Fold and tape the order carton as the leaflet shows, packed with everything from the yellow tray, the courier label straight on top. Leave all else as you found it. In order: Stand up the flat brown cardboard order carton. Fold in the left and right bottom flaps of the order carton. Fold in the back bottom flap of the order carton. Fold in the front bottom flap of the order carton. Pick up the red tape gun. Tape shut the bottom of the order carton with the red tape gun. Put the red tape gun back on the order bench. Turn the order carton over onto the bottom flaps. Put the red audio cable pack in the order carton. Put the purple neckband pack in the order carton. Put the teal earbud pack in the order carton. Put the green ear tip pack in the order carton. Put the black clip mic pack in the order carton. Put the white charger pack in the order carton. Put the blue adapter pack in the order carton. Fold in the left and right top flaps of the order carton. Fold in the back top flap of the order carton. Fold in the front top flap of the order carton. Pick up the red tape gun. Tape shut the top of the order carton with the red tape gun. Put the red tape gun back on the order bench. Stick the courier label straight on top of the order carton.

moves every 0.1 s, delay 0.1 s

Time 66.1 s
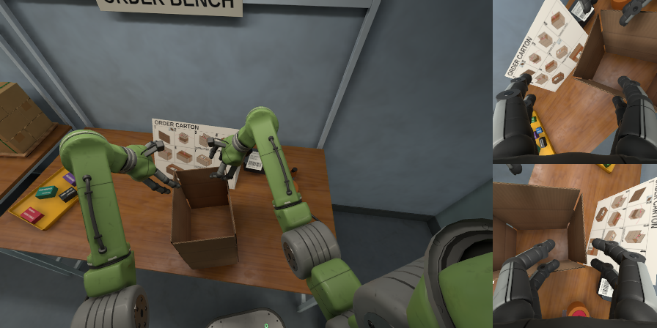C550 R472636364448584515490477597055t518463647i518535646m482535646r482465646e531614288 L434625351516583553545542421126t519574646i518426647m482426647r482573646e440612256

R487510507506503485500 L529509454502503512500
R488511507506503485500 L530509455502504510500
R489512507506503485500 L531509455502505509500
R490512507505503487500 L532508455502505509500
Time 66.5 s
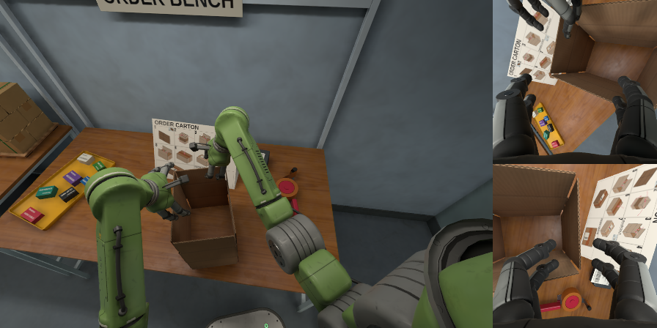C550 R467642368469592523489472595055t518464647i518536646m482536646r482465646e523612291 L446629332503583556533552422126t519574646i518426647m482426647r482573646e446618235

R494507504503502492500 L532507455502505508500
L530507459502506507500
R501500499501500500500 L520505474501504504500
L509502490500502501500
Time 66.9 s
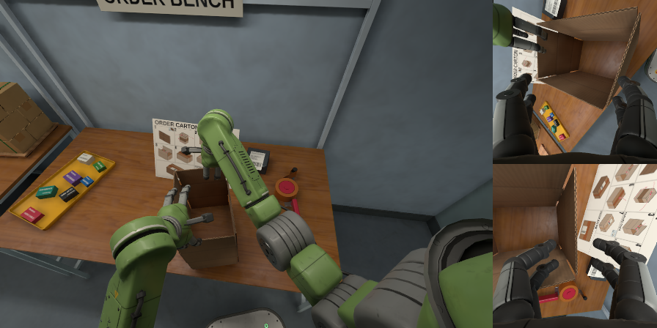C550 R465644370479594527488470595055t518464647i518536646m482536646r482465646e518611292 L458631314497580560521559422126t519574646i518426647m482426647r482573646e441620215

hold
hold
hold
hold
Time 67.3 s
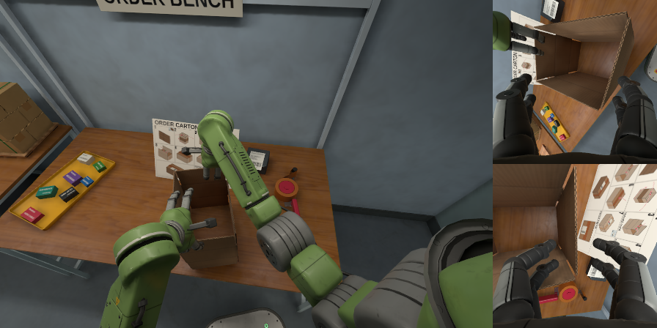C550 R465645370479594528488469594055t518464647i518536646m482536646r482465646e518612292 L459631313498580560520559422126t519574646i518426647m482426647r482573646e439620213

R503509498496500499500e500499500 L500514501496501499500e505508506
R505518496492500499500e500497508 L500527505493502499500
R505516492492500499500e501500504 L499525512492502498500
R504509488495499500500 L498514517493501498500
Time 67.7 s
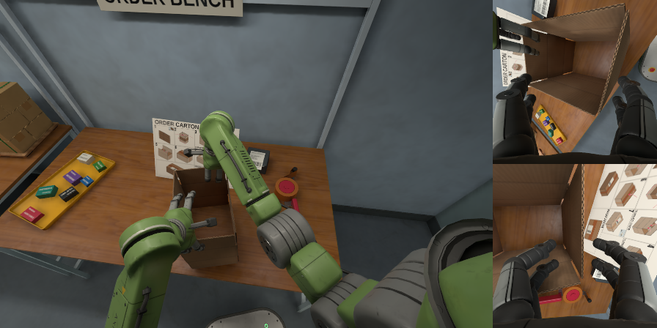C550 R466649369480596521487477596055t518464647i518536646m482536646r482465646e518611294 L459638315500584554519553418126t519574646i518426647m482426647r482573646e441622215

R504508484497497500500 L497510518494499499500
R505507484498496500500 L498509515495498499500
R503503489 L499505508t500500501
Ri500497500
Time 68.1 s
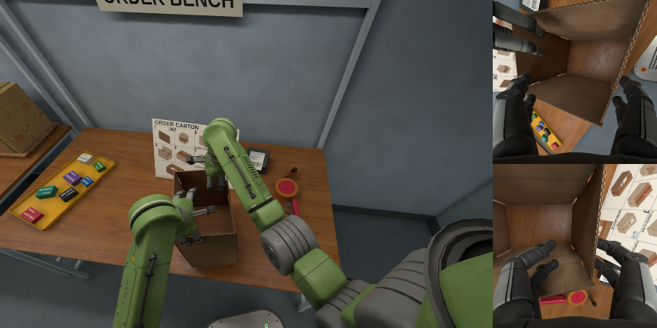C550 R468652363479596516484480597058t518464647i518538646m482536646r482465646e520613290 L457643322501589546522545413126t519575646i518426647m482426647r482573646e445622224

R501501498 L500500500
Ri500495501 Lt500497501
R501501499i500494501 L500501501
R502503495498498499500 L499505505499499500500
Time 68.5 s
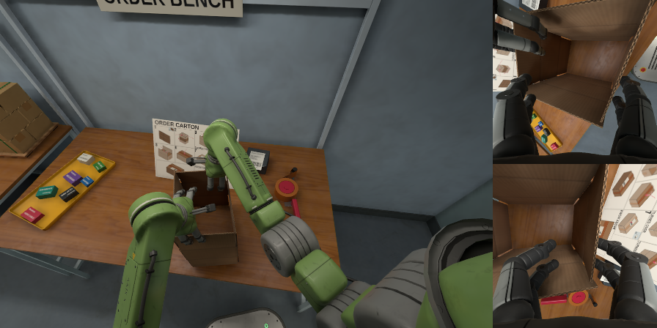C550 R468653363479596516484480597058t518464647i518539647m482536646r482465646e520613290 L457643323501589546522545413126t519576646i518426647m482426647r482573646e445622226

R503506491496496499500i500493500 L498508509497499500500t500496502
R504508488494496498500 L498510513498500500500
R504510486493497498500i500492499 L499511515500502500500t499495502
R503512485492501498500 L500514515499505500500
